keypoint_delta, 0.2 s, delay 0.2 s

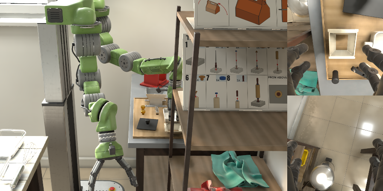R -92 732 918, 13 87 -48, -96 -1 -29, 126, tips 18 -74 147, 18 74 147, -18 74 147, -18 -74 147. L 158 743 1497, 0 100 0, 3 0 100, 94, tips 18 55 147, 18 -55 147, -18 -55 147, -18 55 147. Base. Camera 869, 1 40 92, 100 -2 0

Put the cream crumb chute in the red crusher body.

R500500500i500500500m500500500r500500500 L508563519499501496501501505t500500500i500500500m500500500r500500500 B500500500
